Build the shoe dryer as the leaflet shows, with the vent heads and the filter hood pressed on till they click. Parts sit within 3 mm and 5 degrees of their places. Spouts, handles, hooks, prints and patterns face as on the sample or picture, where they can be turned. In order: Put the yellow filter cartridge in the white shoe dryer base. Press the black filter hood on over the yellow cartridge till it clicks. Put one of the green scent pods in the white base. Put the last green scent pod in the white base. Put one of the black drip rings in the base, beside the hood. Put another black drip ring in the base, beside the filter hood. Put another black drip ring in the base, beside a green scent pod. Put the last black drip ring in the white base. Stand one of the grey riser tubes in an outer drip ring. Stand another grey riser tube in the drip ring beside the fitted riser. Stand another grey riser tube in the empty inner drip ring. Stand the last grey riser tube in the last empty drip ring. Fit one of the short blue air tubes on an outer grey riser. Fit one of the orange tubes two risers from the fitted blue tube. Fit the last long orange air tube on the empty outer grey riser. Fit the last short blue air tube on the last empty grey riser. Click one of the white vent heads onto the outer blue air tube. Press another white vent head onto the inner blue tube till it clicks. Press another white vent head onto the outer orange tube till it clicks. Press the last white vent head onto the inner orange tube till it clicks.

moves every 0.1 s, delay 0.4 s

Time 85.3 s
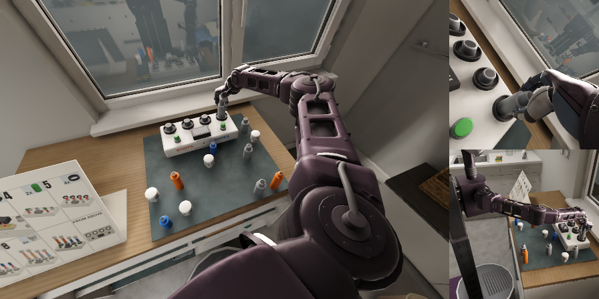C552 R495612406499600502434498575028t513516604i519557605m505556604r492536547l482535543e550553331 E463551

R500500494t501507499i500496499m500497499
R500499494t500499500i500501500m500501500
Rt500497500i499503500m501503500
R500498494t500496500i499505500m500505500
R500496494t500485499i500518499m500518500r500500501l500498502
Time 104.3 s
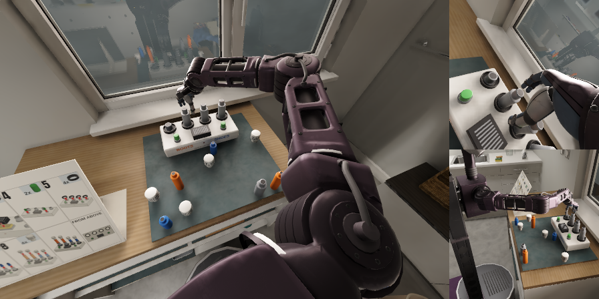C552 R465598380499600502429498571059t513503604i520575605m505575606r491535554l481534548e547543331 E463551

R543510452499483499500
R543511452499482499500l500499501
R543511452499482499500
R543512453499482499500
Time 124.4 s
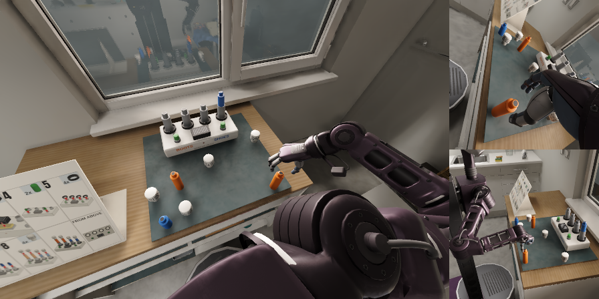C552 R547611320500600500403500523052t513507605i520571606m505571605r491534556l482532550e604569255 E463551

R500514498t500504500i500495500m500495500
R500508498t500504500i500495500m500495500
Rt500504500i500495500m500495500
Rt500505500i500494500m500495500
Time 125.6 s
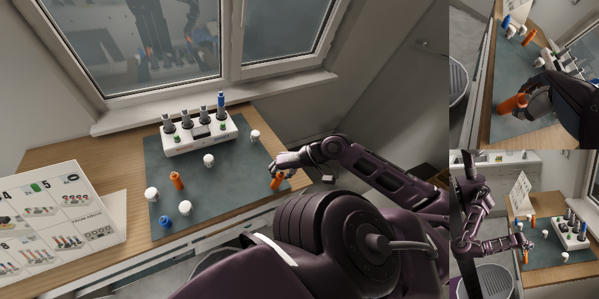C552 R547622320500600500403500523026t513517605i520556606m505554606r491534556l482532550e603571256 E463551

R463471526500505500500i498484495m500488495r500500498l501500498e495490563
R458473531500506500500r500500498e490486571
R456475531500507500500r500500498l500500498
R456476531501508501500
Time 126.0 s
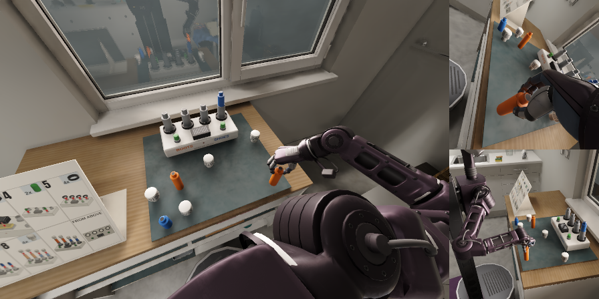C552 R540612325500600500403500525022t512520604i520556605m505554605r491534553l482533547e604569262 E463551

R456477531501509501500t503528490r500500498l500500498
R455478531500510501500
R455479532500512501500
R454479532500513500500t504528490r500501498l500501499
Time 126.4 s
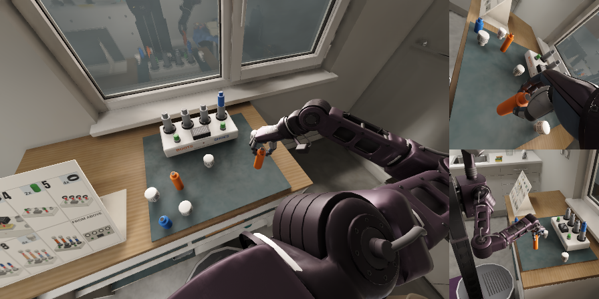C552 R525603336501600500406501533022t512520605i521555606m505554605r492534551l482533546e600563285 E463551

R454480531501513500500
R454481531501513500500e450464547
R454482532500513501500
R455482533500512501500
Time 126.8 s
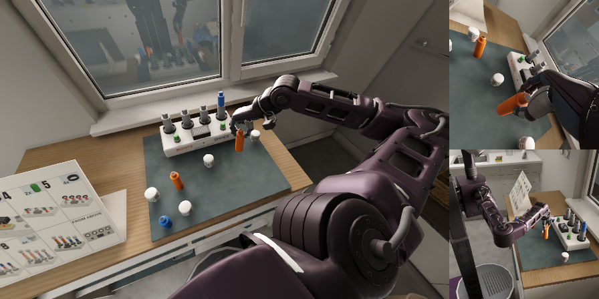C552 R508595350500600500412501547022t512520605i521555606m505554605r492534549l482533544e589551305 E463551

R455484532500511500500
R455485532500510500500
R454486532501509500500
R454486532501508501500
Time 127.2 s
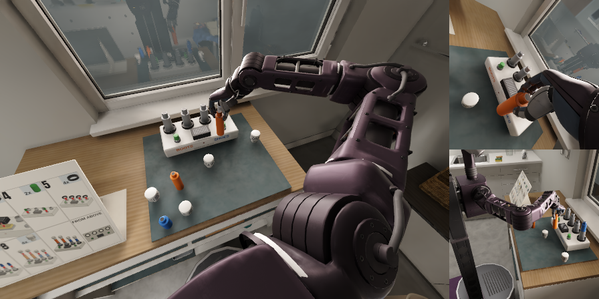C552 R490587363500600500421500561022t512520605i521555606m505554605r492535548l482534544e572539320 E463551

R455489531500507500500e430495517
R456491531500506500500e428501513
R463498526501505500500e435508509
R475506517t505528490r500501499l500501499e450514506
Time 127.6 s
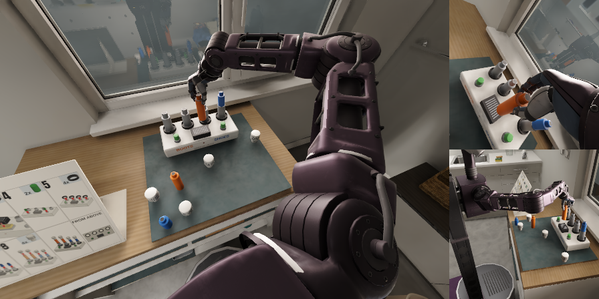C552 R472581377500600500429501571022t512520605i521555606m505554605r492535548l482534544e551531328 E463551

R489509507
R498506501
hold
R502501496500501500500
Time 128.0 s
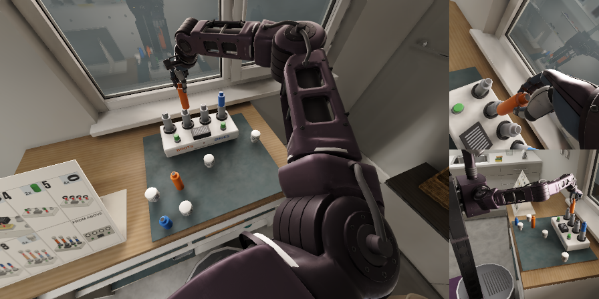C552 R457579388501600500434501575022t512520605i521555606m505554605r492535548l482534543e531530331 E463551

hold
hold
R502501496500500501500
R503503496
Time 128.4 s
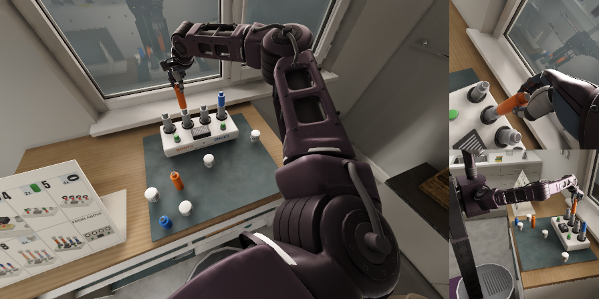C552 R455581389500600500434500575022t513520605i521555606m505554605r492536547l482535543e529530331 E463551

R503506496500500501500
R501508496
R500511496
R500512495
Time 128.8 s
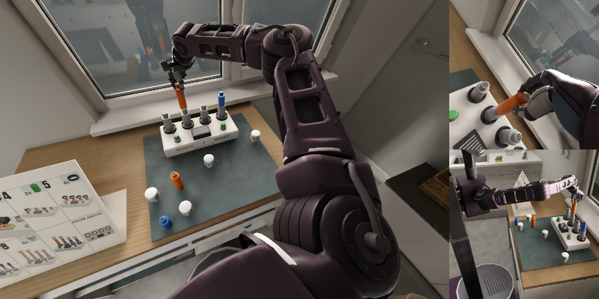C552 R456581389499600499434500575022t513520605i521555606m505554605r492536547l482535543e530531331 E463551

R501515495
R502517495
R502518496
R502516497
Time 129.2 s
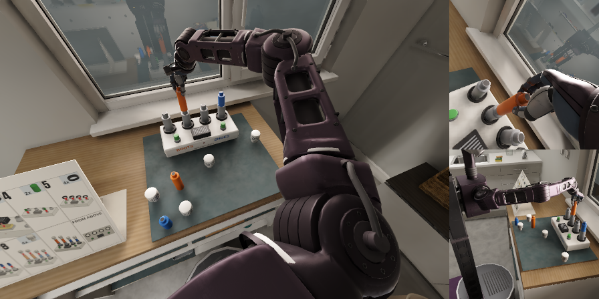C552 R456585390498600500434499575022t513520605i521555606m505554605r492536547l482535543e530533332 E463551

R501510496
R501504495
hold
hold
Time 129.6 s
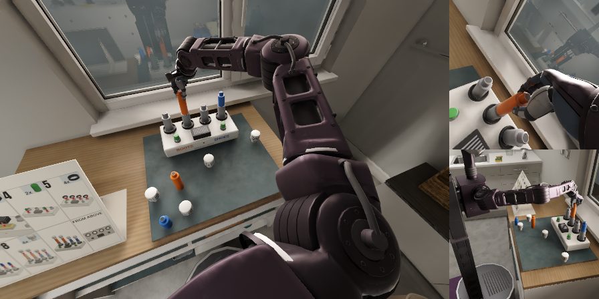C552 R456589390498600500434499575022t514520605i521555606m505553605r492536547l482535543e530535332 E463551

hold
R501503495t501515496i498492498m500494498
R501501495t500499500i500499500m500499500
Rt500498500i500502500m500502500
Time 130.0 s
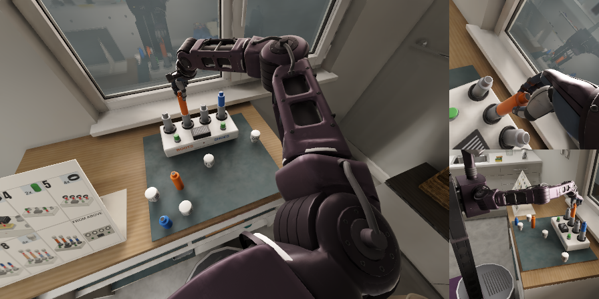C552 R456589390498600500434499575022t514520605i521556606m505553605r492536547l482535543e530535333 E463551

R501500495t500496500i500504500m500504500
Rt500492500i500511500m500512500r500500501l500500501
R501496495t500486499i500516499m500517500r500498503l500498504
R501487495t499490499i500512499r500499505l500499503
R501477493500499500500t499495500m500507500r500499503l501498503
R500472480500498500500t499500500i499501500r500500502l501500504
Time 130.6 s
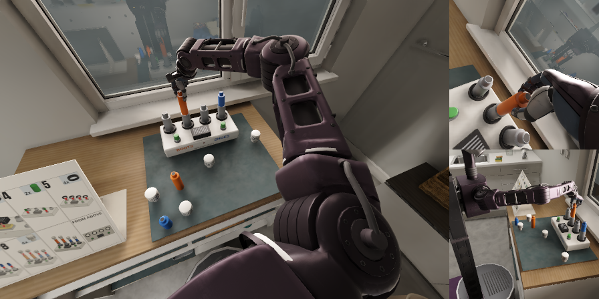C552 R456589390499600499434500575032t513515605i521561606m506559605r492535547l482535543e530535332 E463551

R500475464500496500500r500500502e505489497
R500488450501494499500e510490497
R500502443501492499500r500500502l500500501e512497498
R500513441500490499500r500500502e510504500
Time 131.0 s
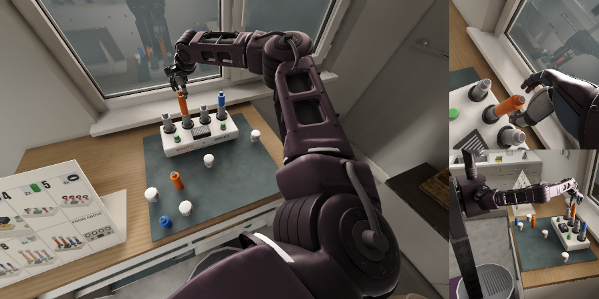C552 R456582387498600499433500574054t512506604i520573605m506572605r492534552l482533547e532532331 E463551

R500518441499488499500
R500521441499487499500
R499524441499486499500r500500501
R499526443500486500500
